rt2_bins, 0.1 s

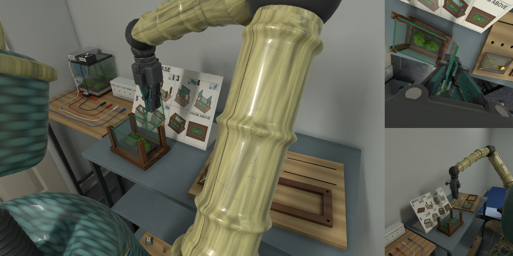R 606 100 246, 0 -1 -100, -18 -98 1, 4. Camera -18 -289 660, 75 30 -59, 34 -94 -5

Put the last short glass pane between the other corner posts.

0 126 134 124 128 128 122 255
